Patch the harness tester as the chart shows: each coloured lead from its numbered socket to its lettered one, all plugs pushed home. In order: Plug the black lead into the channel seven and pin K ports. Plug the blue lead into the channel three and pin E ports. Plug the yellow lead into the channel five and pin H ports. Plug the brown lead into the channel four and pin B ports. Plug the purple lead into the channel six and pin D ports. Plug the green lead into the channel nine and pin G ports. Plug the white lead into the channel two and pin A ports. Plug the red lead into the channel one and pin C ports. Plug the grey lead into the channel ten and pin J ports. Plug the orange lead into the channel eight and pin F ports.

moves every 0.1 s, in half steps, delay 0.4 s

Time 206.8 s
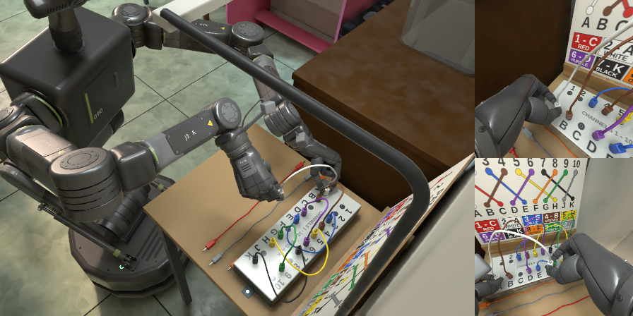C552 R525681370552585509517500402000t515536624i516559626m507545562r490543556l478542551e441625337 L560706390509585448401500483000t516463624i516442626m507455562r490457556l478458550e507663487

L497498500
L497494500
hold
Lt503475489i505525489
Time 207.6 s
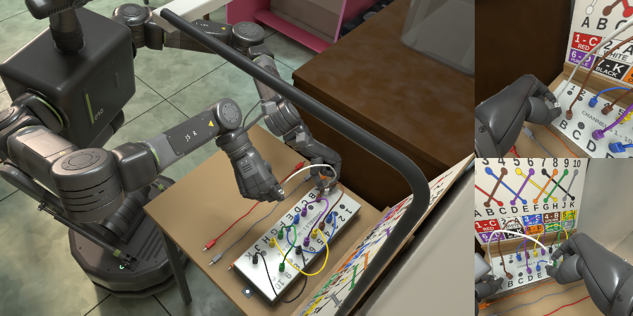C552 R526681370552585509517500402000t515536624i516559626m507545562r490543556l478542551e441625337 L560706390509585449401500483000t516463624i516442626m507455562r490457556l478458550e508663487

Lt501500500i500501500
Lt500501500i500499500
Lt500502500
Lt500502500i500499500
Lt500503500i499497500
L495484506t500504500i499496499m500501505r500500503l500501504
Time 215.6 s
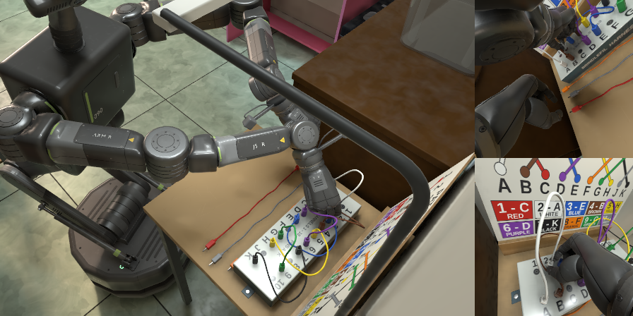C552 R563705373540592504512500401000t514537625i516557626m506545564r490543556l478542551e464657377 L546698418517597520423500564008t516469624i516436625m506456574r490460566l478461560e507644502

R495520506
R495516503
R493512502
R496504502
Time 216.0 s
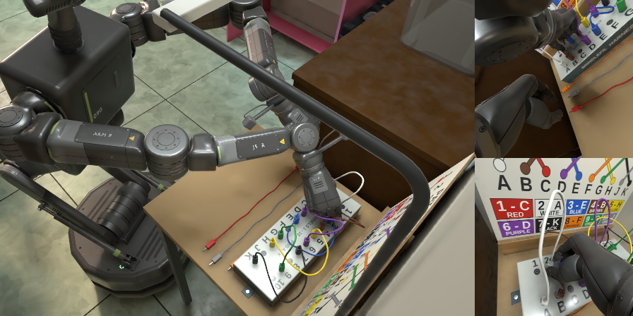C552 R564706373540592504512500401000t513536625i516556626m506546563r490543556l478542551e464658380 L546698418517597520423500564008t516469624i516436625m506456574r490460566l478461560e507644502

R496500502
R497498503
hold
hold
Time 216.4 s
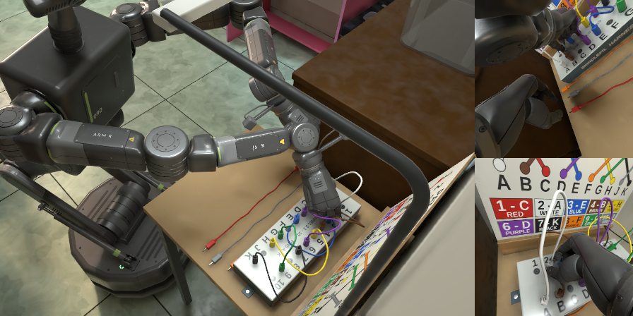C552 R564706373540592505512500401000t513536625i516556626m506546564r490543556l478542551e464658378 L546699418517597520423500564008t516469624i516436625m506456574r490460566l478461560e507644502

hold
hold
Rt505526489i505475488m500499500r500500501l500500501 L496502499505502497500
R496500502500502500500t503513495i502488494m500498503r500498504l500500503 L496506499512502492500
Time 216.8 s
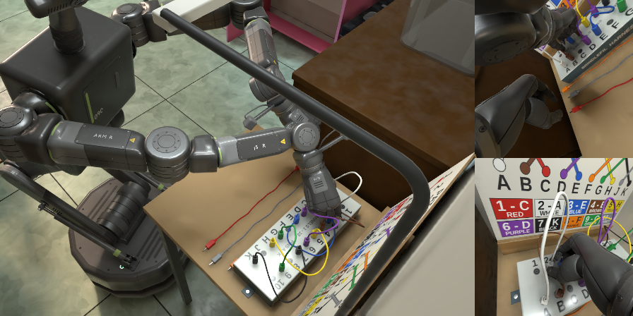C552 R564706373539592505512500401000t513536625i516556626m506546564r490543556l478542551e464657378 L546698418517597520423500564008t516469624i516436625m506456574r490460566l478461560e507644502

Rt503499499i500502499m500498508r500497508l501498507 L495512496517504485500
Rt502494500i499506499m500499505r500498505l500498504 L495514496524504481500
Rt502493500i499506499m500500503l500499502 L494518495528506479500
R494496501t501494500i499505499m500500504r500500502l500500502 L494518495529506477500
R489484504t501496500i500503500m500500505 L494520495529506477500e501496452
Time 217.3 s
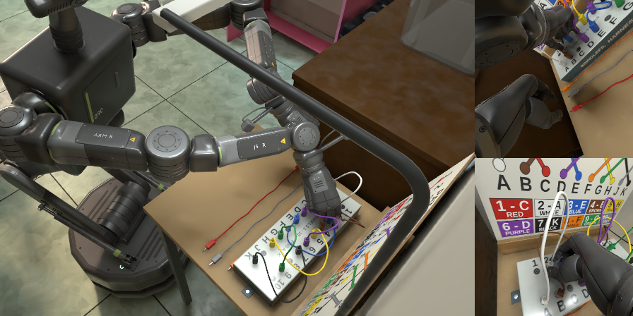C552 R564706373539592504511500401000t513536624i516557626m506544566r490542558l478541553e464657378 L546699418521595525424500565008t516469624i516436625m506456574r490460566l478461560e507644501

R482462509501498498500i500500501m500500505r500500502 L493520497528504479500
R475434515m500500505r500500502l501500501 L493518497528504479500
R464412519500498500500m500500501 L493520497529506477500
R454412519499498502500m500500499e490450456 L494520498529506477500
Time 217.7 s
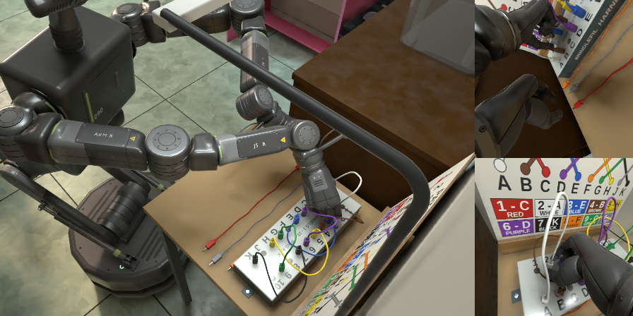C552 R563705374539592504511500401009t515529624i515564625m506544572r490540563l478540557e464657379 L546703418536584541427498568008t516469624i516436625m506456574r490460566l478461560e508644493

R444428511499494504500t499501500l500499501 L496520499528504479500
R428462493497490510500t499502500 L496514499523504485500
R412492478496484515500m500500499 L497510497516504490500
R403512467495480516500 L498504499508502494500
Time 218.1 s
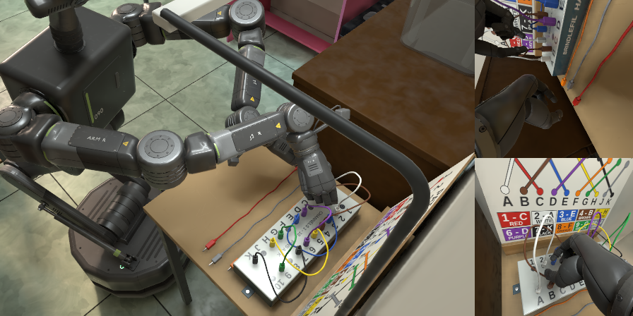C552 R558692377540592505512500401011t516528624i515563626m506544576r490540566l479540559e463651370 L545707417549568554429496570008t516469624i516436625m506456574r490460566l478461560e508644484

R398516466496480517500e452500407
R399518469495480519500e450498418 Le499496494
R397516468493480518500e448496427
R397518468493480518500
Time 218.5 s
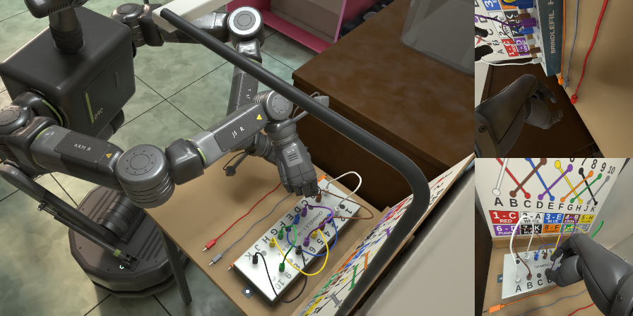C552 R543685376533594505521498402009t515530624i515563626m507544575r490540566l479539560e458645355 L545709418557554562430493571008t516469624i516436625m506456574r490460566l478461560e507646477

R397518468495480519500
R400520468495480519500
R400518468495480519500
R399518469495480519500
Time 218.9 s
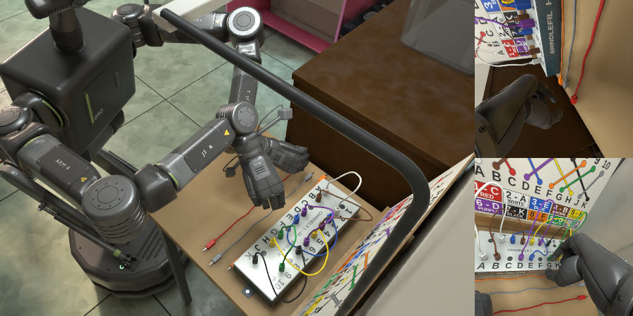C552 R522689369522597505535497406009t515530624i515563626m507544574r490540566l479539560e447645338 L545709417558554562430493571008t516469624i516436625m506456574r490460566l478461560e507645475

R403518470493480518500e435498453
R421514477493484515500
R443510485496488512500
R471504494
